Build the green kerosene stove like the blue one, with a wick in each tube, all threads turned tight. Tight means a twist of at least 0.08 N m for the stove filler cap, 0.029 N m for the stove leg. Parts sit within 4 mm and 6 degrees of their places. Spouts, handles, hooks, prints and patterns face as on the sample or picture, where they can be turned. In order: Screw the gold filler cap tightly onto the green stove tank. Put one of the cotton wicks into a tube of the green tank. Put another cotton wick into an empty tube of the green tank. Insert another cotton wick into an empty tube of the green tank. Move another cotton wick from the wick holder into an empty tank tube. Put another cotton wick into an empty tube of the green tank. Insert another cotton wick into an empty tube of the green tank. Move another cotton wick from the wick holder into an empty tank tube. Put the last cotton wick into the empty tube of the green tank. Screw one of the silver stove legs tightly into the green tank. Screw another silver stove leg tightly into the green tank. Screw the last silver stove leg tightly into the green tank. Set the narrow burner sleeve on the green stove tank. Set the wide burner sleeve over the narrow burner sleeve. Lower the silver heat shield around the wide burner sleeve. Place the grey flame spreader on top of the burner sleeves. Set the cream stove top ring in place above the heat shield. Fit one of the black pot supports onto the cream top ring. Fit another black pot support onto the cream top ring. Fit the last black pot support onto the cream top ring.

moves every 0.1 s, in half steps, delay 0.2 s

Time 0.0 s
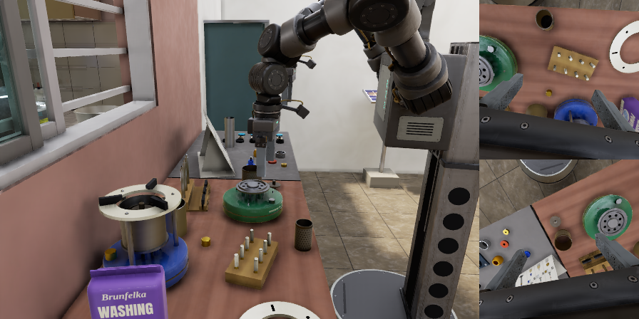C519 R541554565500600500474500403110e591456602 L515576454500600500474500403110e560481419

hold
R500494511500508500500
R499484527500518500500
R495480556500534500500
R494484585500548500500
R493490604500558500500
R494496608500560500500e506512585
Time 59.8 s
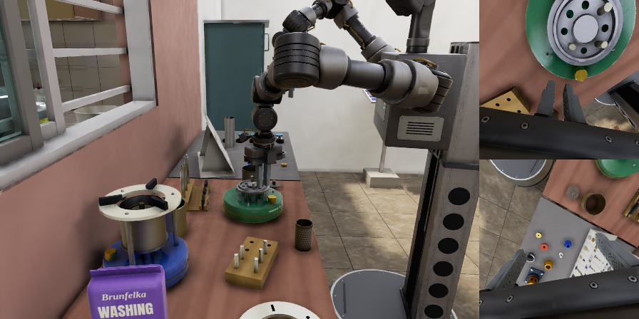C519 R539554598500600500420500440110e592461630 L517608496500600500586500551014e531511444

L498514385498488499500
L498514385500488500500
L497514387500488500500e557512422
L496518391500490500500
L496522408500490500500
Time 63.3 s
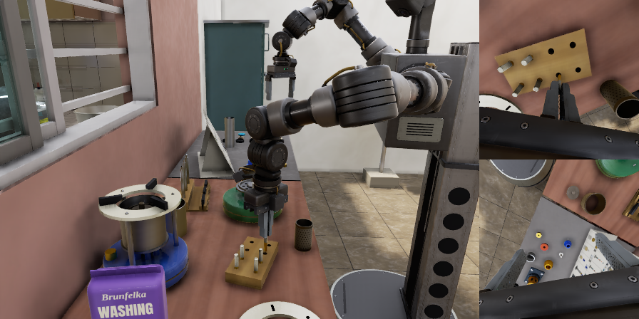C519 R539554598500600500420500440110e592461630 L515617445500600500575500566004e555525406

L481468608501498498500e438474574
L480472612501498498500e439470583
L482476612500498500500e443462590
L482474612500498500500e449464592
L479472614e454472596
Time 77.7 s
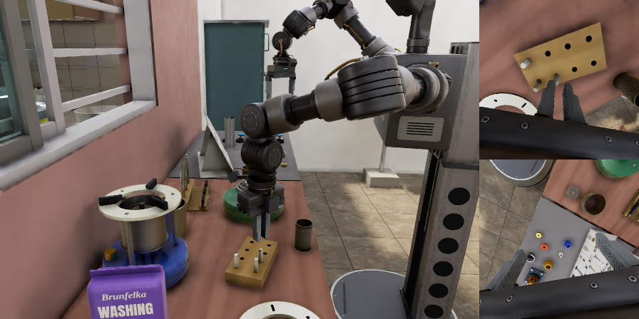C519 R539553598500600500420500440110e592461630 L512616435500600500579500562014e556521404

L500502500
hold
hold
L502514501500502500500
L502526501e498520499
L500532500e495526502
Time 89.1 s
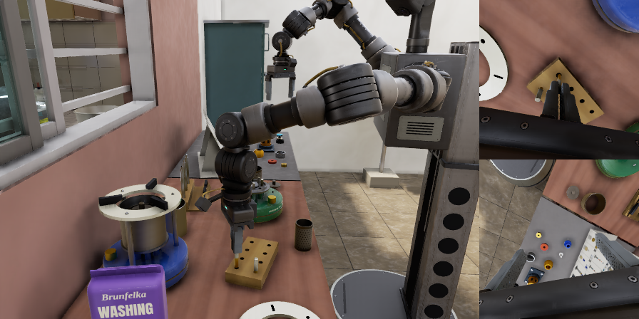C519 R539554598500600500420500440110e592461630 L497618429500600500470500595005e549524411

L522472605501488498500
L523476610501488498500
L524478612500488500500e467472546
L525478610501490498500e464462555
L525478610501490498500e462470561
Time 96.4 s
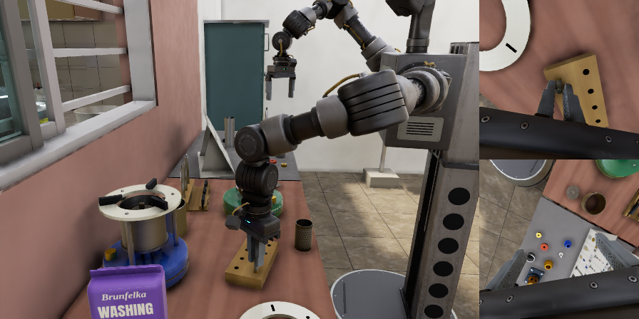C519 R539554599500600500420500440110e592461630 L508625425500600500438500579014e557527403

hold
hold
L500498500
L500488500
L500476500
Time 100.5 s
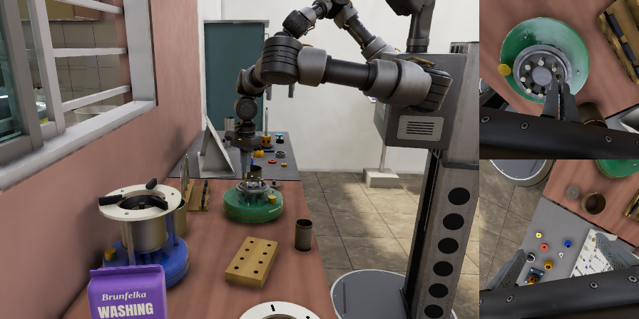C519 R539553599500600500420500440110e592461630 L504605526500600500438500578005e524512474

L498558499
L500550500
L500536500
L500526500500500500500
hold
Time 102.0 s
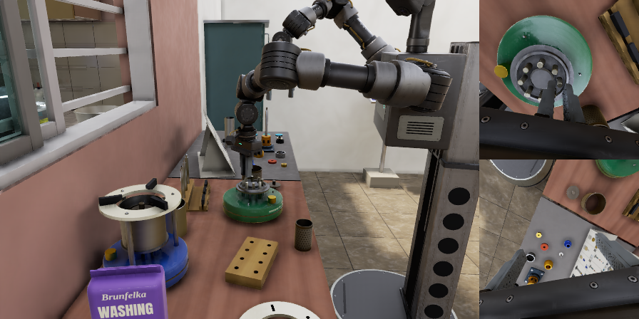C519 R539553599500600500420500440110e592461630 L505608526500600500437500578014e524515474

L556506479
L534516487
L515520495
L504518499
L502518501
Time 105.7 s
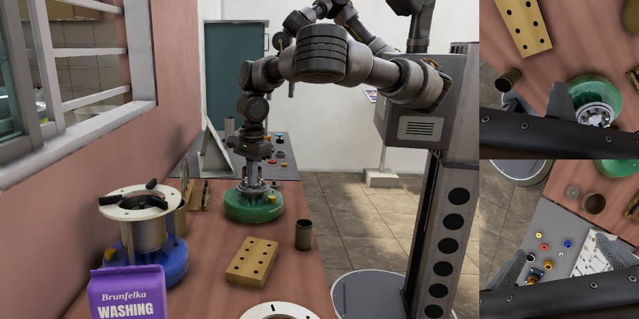C519 R539554598500600500420500440110e592461630 L507596476500600500437500578000e539507429

R499500497 B508500537
R498500495 L500502496 B510500549
L500502496 B512501559
R499500497 B514501567
B515501572
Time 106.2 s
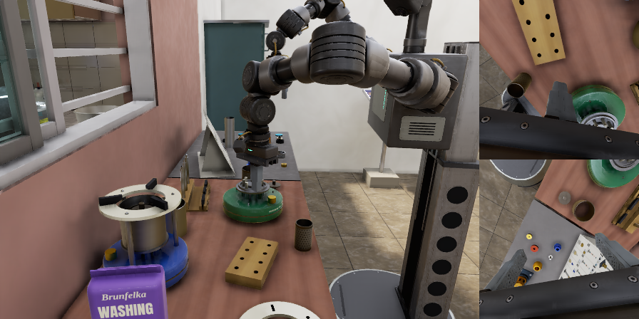C519 R530554588500600500426500432110e580461624 L511596463500600500430500571000e547507419

L501500498 B516501576
R501500498 B516501578
B516501578
B516501577
B515501572
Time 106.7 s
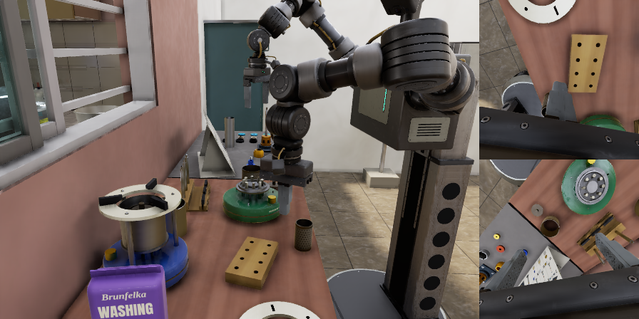C519 R512554554500600500447500415110e551461603 L527596429500600500414500550000e574507396

B514501566
B512501556
L500498503 B510501546
R501498504 B507501535
B504500522
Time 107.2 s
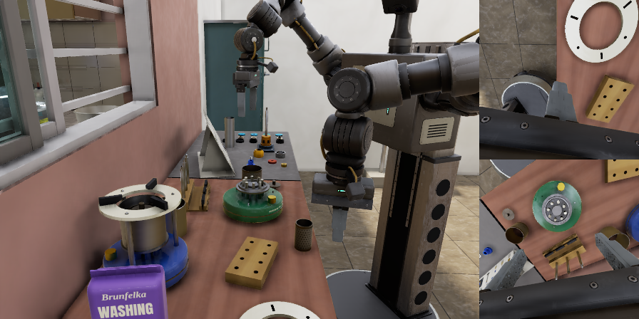C519 R504554519500600500470500405110e529461576 L550596402500600500404500527000e604507382

L499498503 B502500510
R499500505 L498498504
hold
L498500501
hold
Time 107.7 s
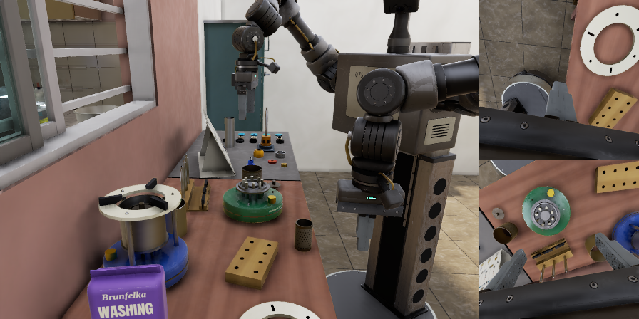C519 R504553509500600500477500403110e524461568 L558596396500600500402500520000e613507379

hold
hold
hold
R481504507500508500460e484512505
R462512514500518500460e469528511
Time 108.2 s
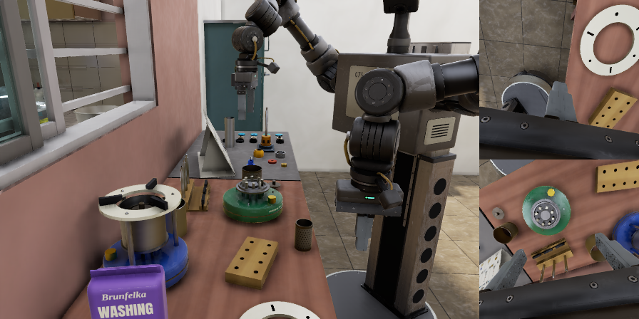C519 R504554510500600500477500403110e524461568 L558596396500600500402500520000e612507379

R438532521500528500460e452548512
R422550525500536500460e444560512
R414562528500538500460e442568511
R414564528500536500460e447570508
R415564529500536500460e454568504
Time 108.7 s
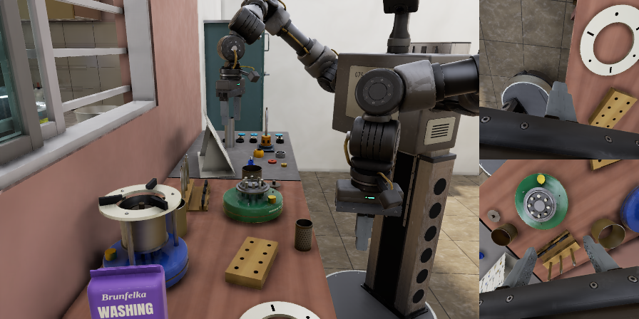C519 R489561514500600500456500410067e515470570 L558596396500600500402500520000e612507379

R414564528501536502500e457572502
R412566529501536502500e461572497
R414566528500536500500
R418566526498534501500e472570489
R422566525499534503500e475576485
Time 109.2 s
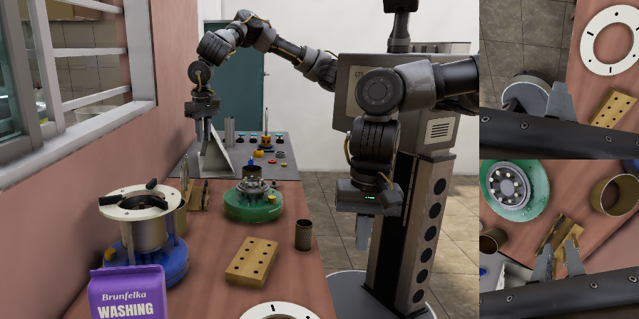C519 R467578522501600500429501429020e503489571 L558596396500600500402500520000e612507379

R436560522501528502500e482568481
R453550514501520502500
R473536505499512503500
R488524503
hold
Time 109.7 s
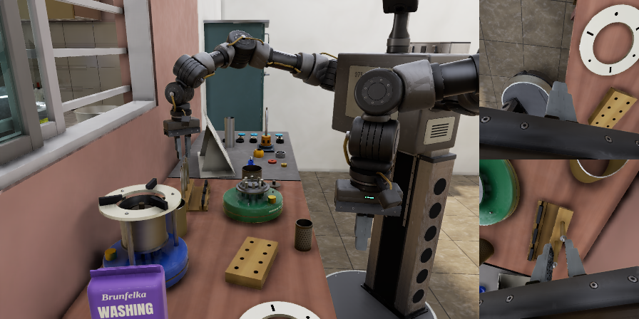C519 R450594527501600500414501449020e497506566 L557596396500600500402500520000e612507379

R498502501
R500500500
hold
R502502499
R499508498
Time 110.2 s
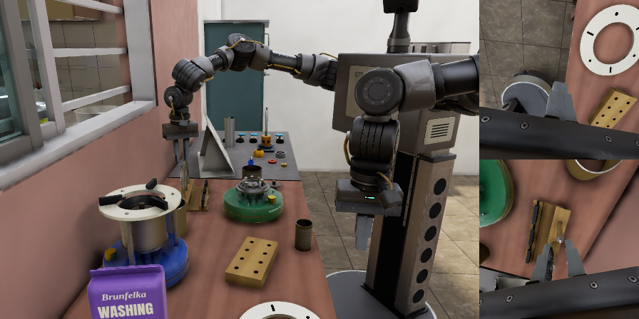C519 R449596528500600500413500450020e497509566 L558596396500600500402500520000e612507379

R497516499
R497518499
R499516498500498500500
R499526498
R500540500
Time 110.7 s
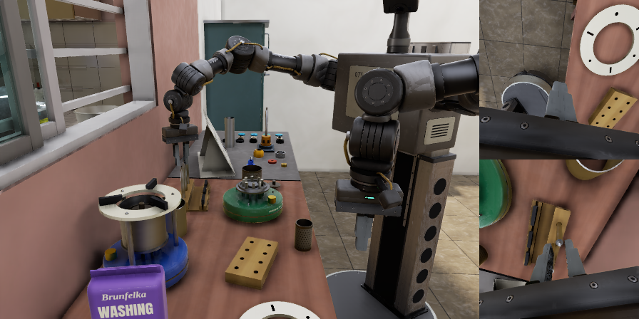C519 R449599527500600500413500450020e496511565 L557596396500600500402500520000e612507379

R500544500
R500536500
R500524500
R500510500500500500489
hold
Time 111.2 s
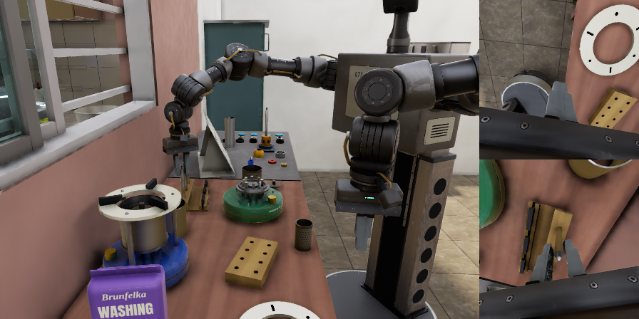C519 R449609527500600500414500449020e496516564 L557596396500600500402500520000e612507379

hold
hold
R500498500
R500486500
R500470500
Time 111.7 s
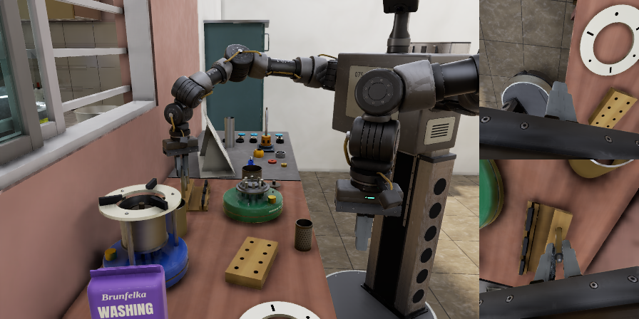C519 R449609527500600500414500449013e496517564 L558596396500600500402500520000e612507379

R503454501
R507442500500498500500
R531442500500484500500
R558448500500468500500
R582452500499456498500
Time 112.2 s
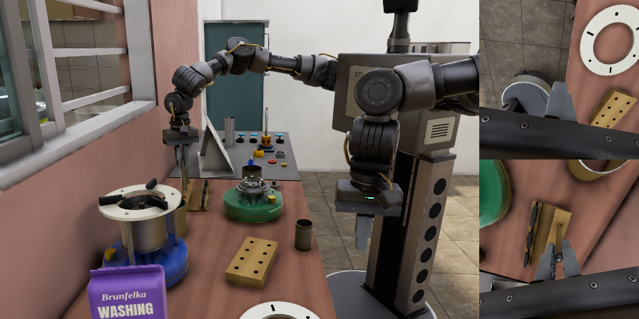C519 R450599527500600500415500448012e496511565 L558596396500600500402500520000e612507379

R596456501501450497500
R600462501501448497500
R604464499500448500500
R602464500499450498500
R605464500501448497500
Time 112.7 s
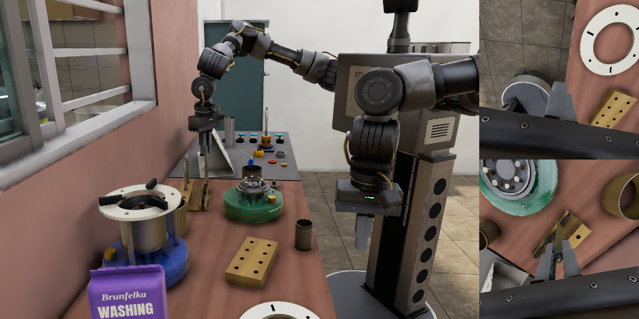C519 R472588527500600500443500418012e499497578 L558596396500600500402500520000e612507379

R602464500501448497500
R602464500502448499500
R603464497499450498500
R604468499499448498500e523460500
R605480500501446497500
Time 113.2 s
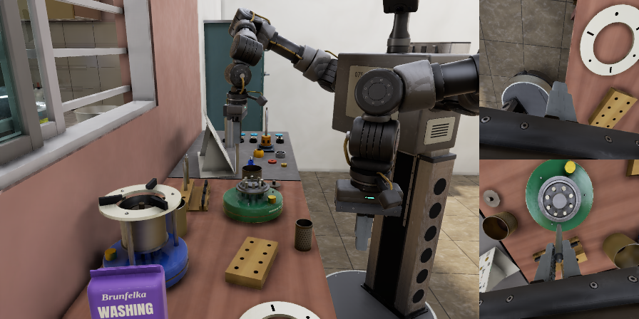C519 R499578527499600500486500401012e503486584 L558596396500600500402500520000e612507379

R605498500502446499500
R590532498502450499500
R566562498501458497500
R538572498501472497500
R516562500499484498500e482540469
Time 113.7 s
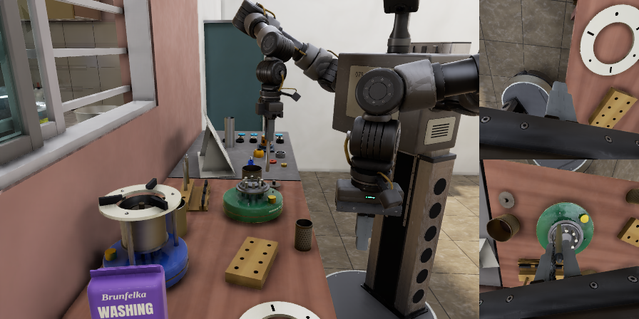C519 R524579527499600500532501405012e507480580 L558596396500600500402500520000e612507379

R505544501
R503526501
hold
R500504500
hold
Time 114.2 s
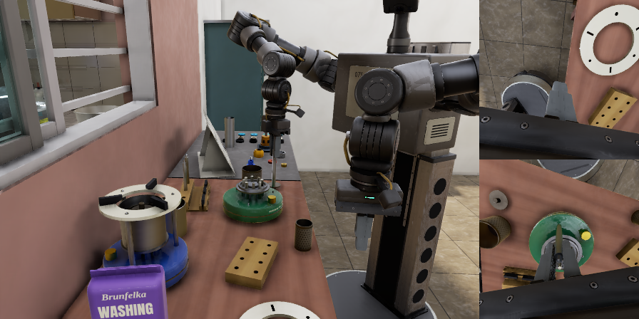C519 R528592527501600500542500409012e503489572 L558596396500600500402500520000e612507379

R500500500
R500500500
R500508500
R501518502
R501520502
R500514500
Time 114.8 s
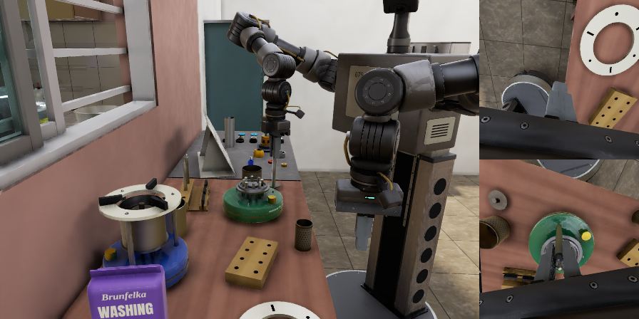C519 R528593527501600500542500409012e502490572 L558596396500600500402500520000e612507379

R500510500
R500506500
R501504502
hold
hold
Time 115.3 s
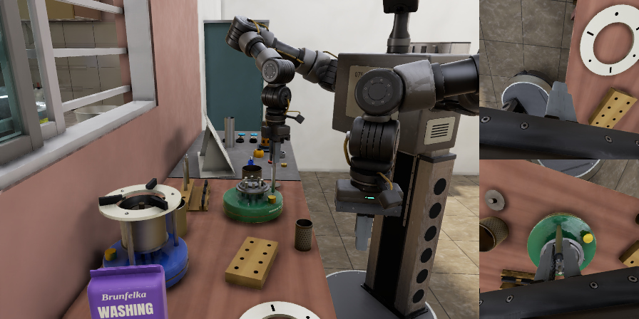C519 R528596527500600500542500409012e501493570 L558596396500600500402500520000e612507379

hold
R500502500
R500506500
R500500500
hold
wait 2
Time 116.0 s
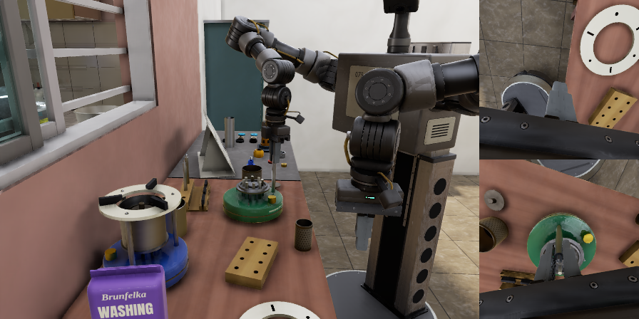C519 R528597527500600500542500409012e501493571 L558596396500600500402500520000e612507379

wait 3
R501502502
hold
hold
R500502500500548500500
R500502500500598500500
R500502500500620500500e501500497
R500502500500620500500
R500502500502620499500
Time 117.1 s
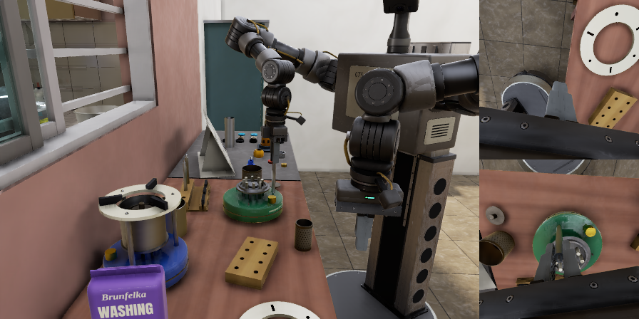C519 R528597527500600500509500400012e501494571 L558596396500600500402500520000e612507379

R500502500502620499500e501498497
R501502502500622500500
R501502502500622500500
R501502502502620499500e500498500
R501502502502620499500
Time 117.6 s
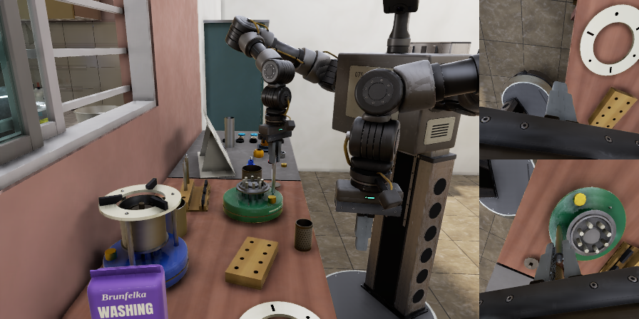C519 R528597527500600500416500445012e501493570 L558596396500600500402500520000e612507379

R501502502502620499500e501498497
R501502502502620499500
R501502502500622500500e500498500
R501502502499620498500
R501502502501620497500
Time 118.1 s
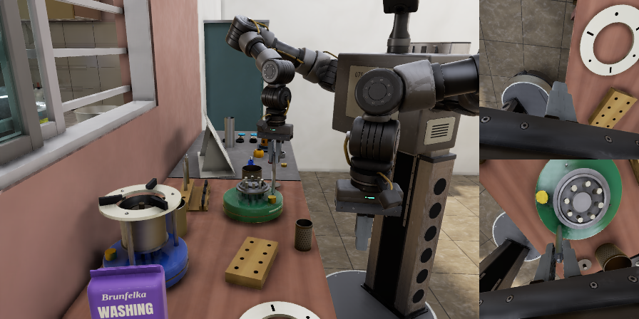C519 R527597527500600500413500549012e501493570 L558596396500600500402500520000e612507379

R501502502501620497500e502498496
R503502501502620499500
R503502501502620499500
R503502501499620498500
R503502501499620498500e500500500
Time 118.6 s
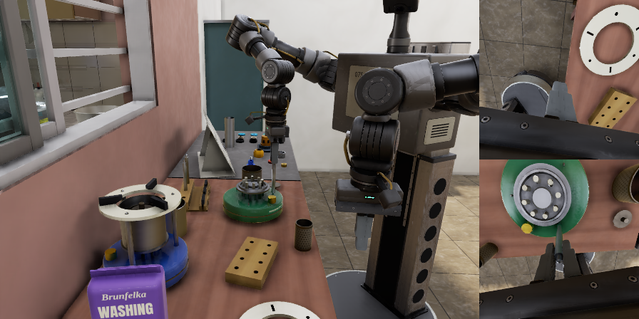C519 R527597527500600500503500600012e501492570 L558596396500600500402500520000e612507379

R503502501499622498500
R503502501501620497500
R503500501501620497500e501500502
R503498501499620498500
R503496501500620500500
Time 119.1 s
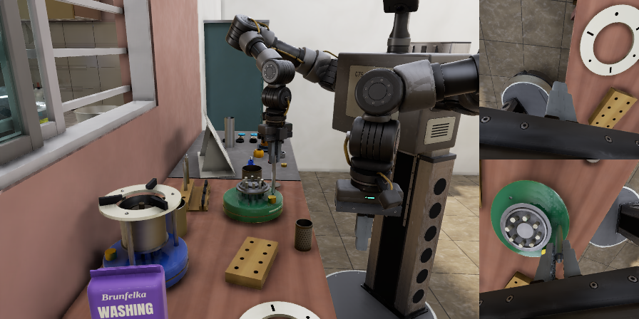C519 R527597527500600500590500543012e501492570 L558596396500600500402500520000e612507379

R502496499500612500500e502496499
R502496499499572498500
R502496499500528500500
hold
hold
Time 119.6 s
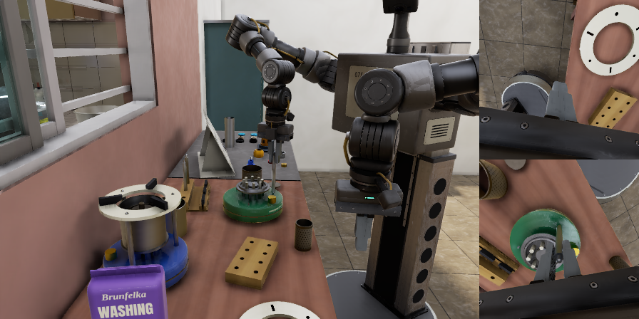C519 R528597527500600500587500451012e502492570 L557596396500600500402500520000e612507379

R500500500
hold
hold
hold
R500500500500500500510
R502500499500500500507
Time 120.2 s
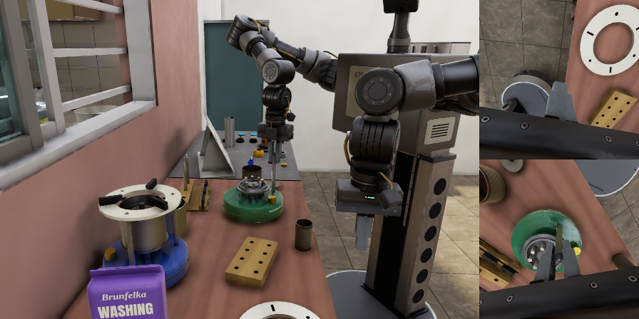C519 R528597527500600500587500450012e501492570 L558596396500600500402500520000e612507379

hold
hold
R501500502500498500500
R499500503500462500500
R498500501500414500500
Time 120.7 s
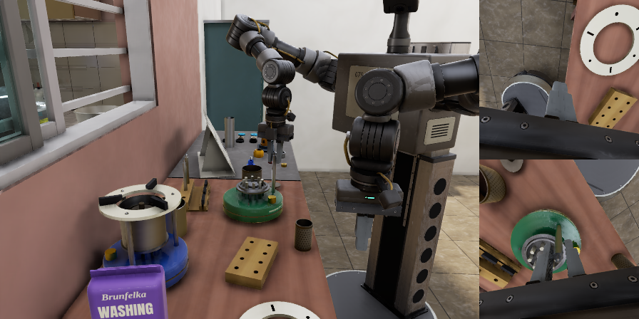C519 R528597527500600500587500450019e502492569 L558596396500600500402500520000e612507379

R500500500500384500500e498500504
R500500500500376500500
R500498500500378500500e499498503
R500498500500378500500
R500500500500378500500e500498500
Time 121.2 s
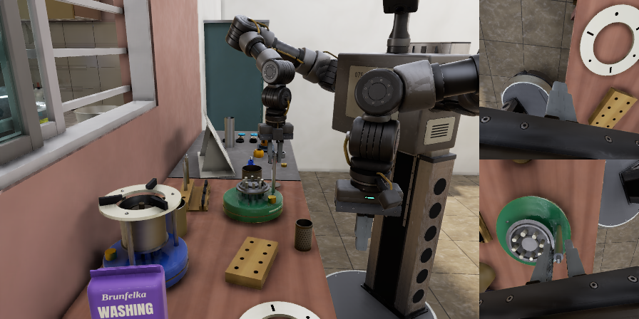C519 R528597527500600500598500521019e501493570 L558596396500600500402500520000e612507379

R500500500500378500500
R500500500498378501500e499498503
R500500500498378501500
R499500503500376500500
R500500500500376500500e500500500
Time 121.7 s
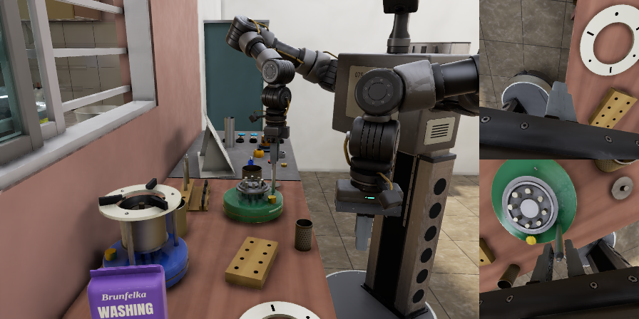C519 R528597527500600500525500597019e501493570 L558596396500600500402500520000e612507379

R500500500500378500500
R500500500500376500500
R500500500500376500500e500500500
R501500502498378501500
R501500502498378501500
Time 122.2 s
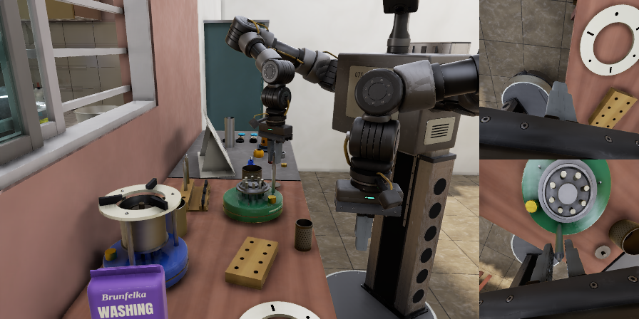C519 R528597527500600500424500565019e501494570 L558596396500600500402500520000e612507379

R500500500500376500500e500500500
R499500498500376500500
R500500500500378500500
R501500502500378500500e498500501
R500500500500378500500
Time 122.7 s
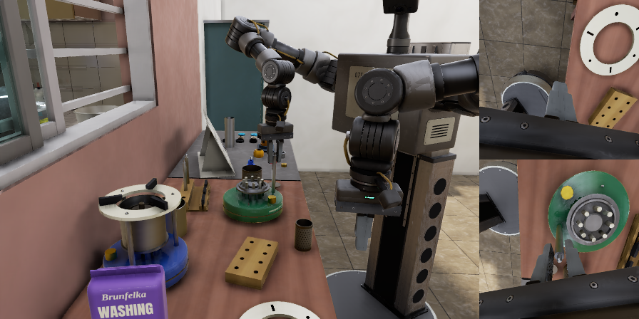C519 R528597527500600500408500461019e501494570 L558596396500600500402500520000e612508379

R500500500500378500500
R500500500500376500500e500502500
R500498500500378500500
R500498500500382500491e502496499
R501500502500418500500
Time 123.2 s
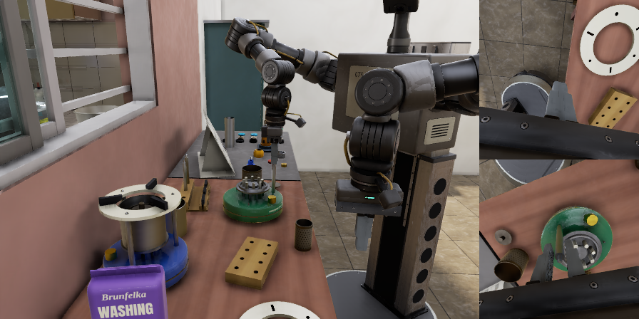C519 R528597527500600500494500400019e500494571 L558596396500600500402500520000e612507379

R500500500500462500500
hold
R500500500500504500500
R501500502500542500497
R500500500500588500500
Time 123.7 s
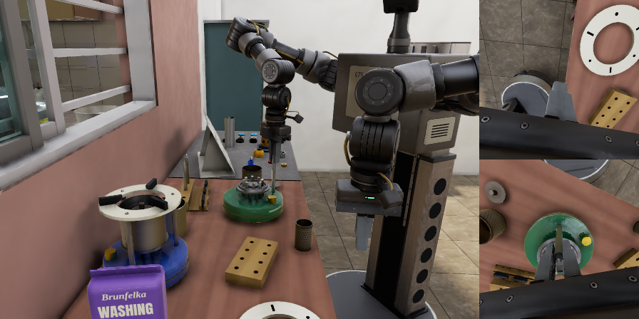C519 R528597527500600500552500414012e501494571 L558596396500600500402500520000e612507379

R500500500500616500500e502498499
R500500500500622500500
R501500502500622500500e502496499
R501500502500622500500
R501500502500622500500
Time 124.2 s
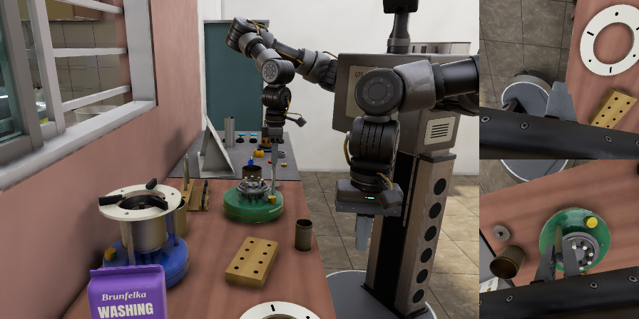C519 R528597527500600500480500402012e501494571 L558596396500600500402500520000e612507379

R501500502500622500500e502498499
R501500502500622500500
R501500502500622500500e502496499
R501500502500622500500
R501500502500622500500
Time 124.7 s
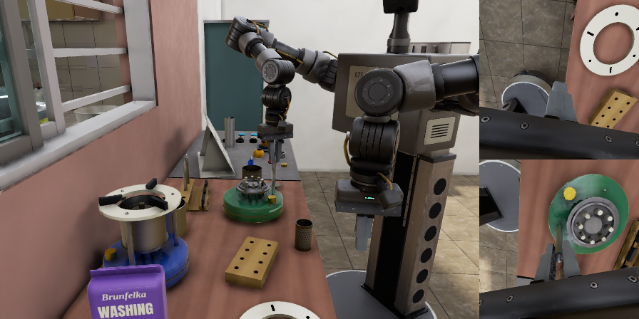C519 R528597527500600500403500475012e501494570 L558596396500600500402500520000e612507379

R501500502499624498500e501498502
R501500502499622498500
R501500502502622499500
R503500501502624499500e501498497
R503500501500622500500
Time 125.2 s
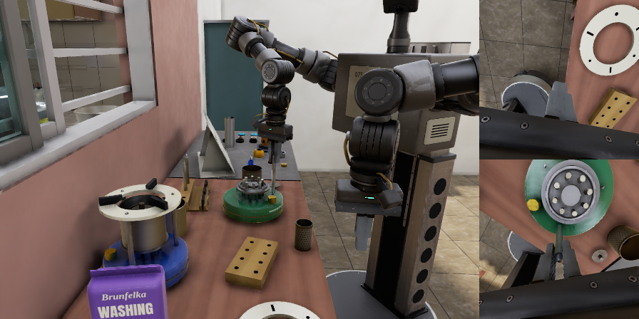C519 R527597527500600499434500575012e501493571 L557596396500600500402500520000e612507379

R503500501499622498500e503494501
R503500501501622497500
R503500501502624499500
R503500501500624500500
R503500501499622498500e501500502
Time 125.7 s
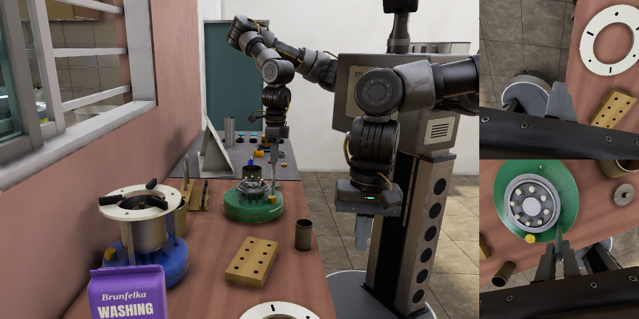C519 R527597527500600500538500592012e501492570 L557596396500600500402500520000e612507379

R503500501499620498500
R503500501500622500500
R502500499502624499500e499500498
R500500500499620498500
R501500502500582500500
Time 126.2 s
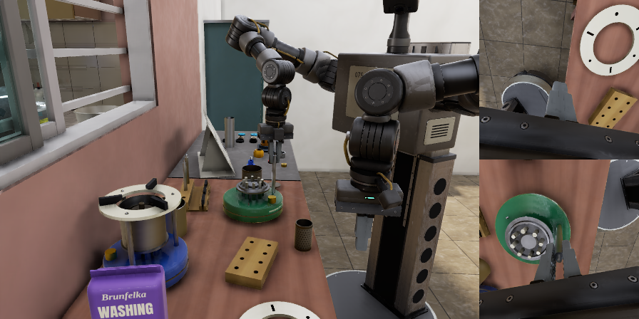C519 R528597527500600500600500506012e501493570 L558596396500600500402500520000e612507379

R502500499500536500500
Re502494499
hold
hold
R500500500500500500507
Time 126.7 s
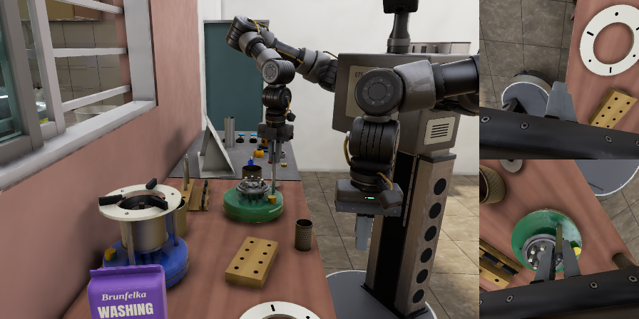C519 R528597527500600500586500449012e501493570 L557596396500600500402500520000e612507379

hold
hold
hold
R500500500500496500500
R500500500500460500500
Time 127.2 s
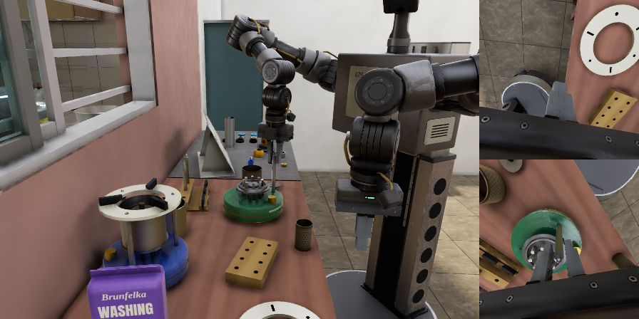C519 R528597527500600500586500449019e501492570 L558596396500600500402500520000e612507379

R500500500500412500500
R501500502500384500500e500500500
R501500502500378500500
R500500500500378500500
R500500500500378500500e500500500
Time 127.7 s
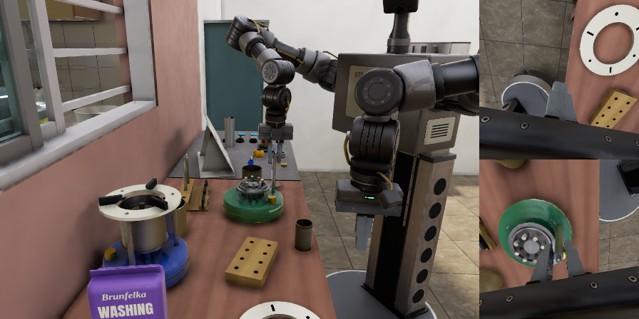C519 R528597527500600500599500510019e501493570 L558596396500600500402500520000e612507379

R500500500500378500500
R500500500500376500500
R500500500498378501500e502498499
R501500502498376501500
R501498502500378500500
